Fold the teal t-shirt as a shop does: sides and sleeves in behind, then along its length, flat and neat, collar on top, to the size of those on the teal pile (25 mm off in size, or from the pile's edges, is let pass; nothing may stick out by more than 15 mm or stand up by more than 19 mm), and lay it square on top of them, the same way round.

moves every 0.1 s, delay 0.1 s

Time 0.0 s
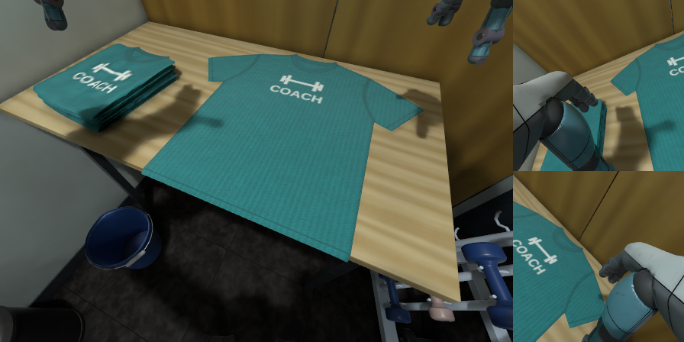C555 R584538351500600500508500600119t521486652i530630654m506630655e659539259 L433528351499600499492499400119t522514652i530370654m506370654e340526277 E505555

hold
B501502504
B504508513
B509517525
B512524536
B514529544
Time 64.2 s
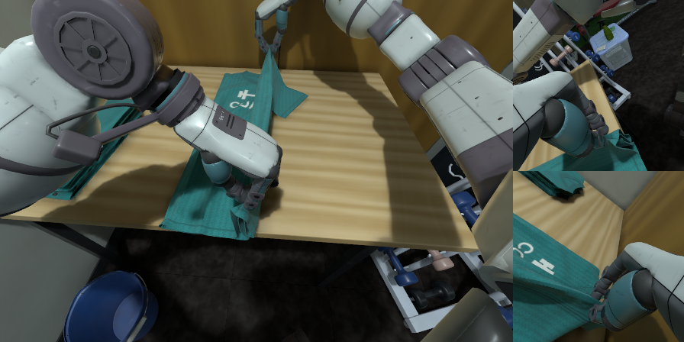C552 R508573446500600504401500514002t522545654i530570654m506565656e591554355 L493574297500600500400500507000t519449652i530436655m506441652e374567262 E470552

R486485501 L487486501
R485485501 L486485501
R485484502 L485484501
R484483502 L484483501
R482482501500499500500 L484483501
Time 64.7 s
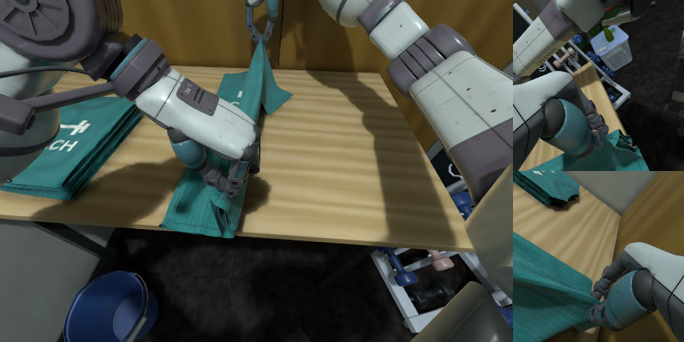C552 R500564447500600504401500514002t522545654i530570654m506565656e583550358 L485566298500600500400500507000t519449652i530436655m506441652e370562259 E470552

R482481502 L483483501
R482482502 L483483501
R483482502 L483482501
R483481501 L483482501
R483481501 L483482501
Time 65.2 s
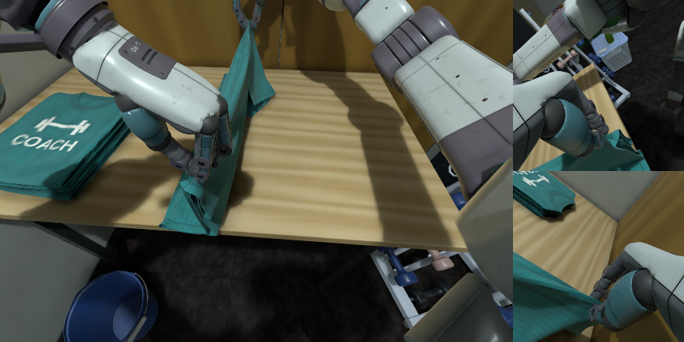C552 R490554448500600504401500513002t522545654i530570654m506565656e573544361 L476556299500600500400500507000t519449652i530436655m506441652e366557256 E470552

R482482501 L483483502
R483483502501499500500 L484483501e494488494
R484484502 L485484501e494488494
R485484501 L486485501e495490495
R486485501 L487486501
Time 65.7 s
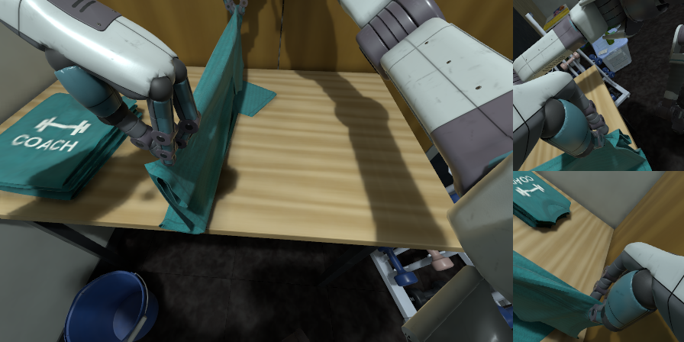C552 R481545449500600505401500512002t522545654i530570654m506565656e563537362 L467547299500600500400500507000t519449652i530436655m506441652e362552253 E470552

R487486502 L487487501
R488488501 L488488501
R490489501 L490490500
R492491501 L493491500
R494492501 L494493501
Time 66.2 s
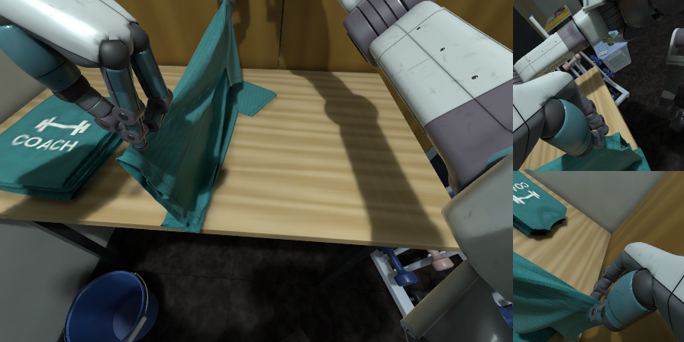C552 R475539449500600505401499512002t522545654i530570654m506565656e556532363 L461541300500600500400500507000t519449652i530436655m506441652e361549251 E470552

R496496500 L496496501
hold
hold
hold
hold
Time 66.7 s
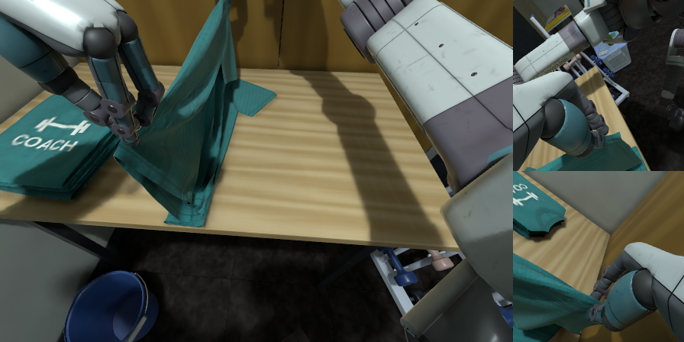C552 R474538449500600505401500512002t522545654i530570654m506565656e555531362 L460540300500600500400500507000t519449652i530436655m506441652e361548250 E470552

hold
hold
hold
hold
hold
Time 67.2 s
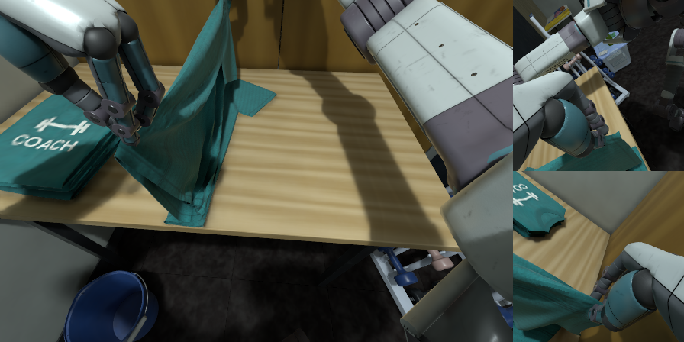C552 R474538449500600505401499512002t522545654i530570654m506565656e555531363 L460540300500600500400500507000t519449652i530436655m506441652e361548251 E470552

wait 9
R497500500500500501500 L497500500500501501500
R493501501500500502500 L493501500501501502500
R490502501500500502500 L492502500501500502500
R490502501500500503500 L491502500500500503500
R490502501500500503500e498501500 L491502500500500504500
R491504501500500503500e500501500 L492503500500500504500
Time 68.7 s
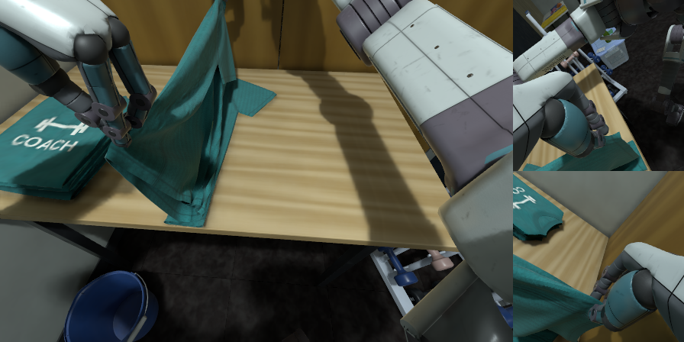C552 R470539450496600505401495512002t522545654i530570654m506565656e553532363 L456541300496600500400496508000t519449652i530436655m506441652e360547249 E470552

R492504501501500504500e502506500 L493504500500500504500
R494505501501500505500 L494505500501500504500
R496506501500500505500 L496506500501500505500
R498506500500500505500 L498506500500500505500
R501508500500500505500 L501507500500500505500
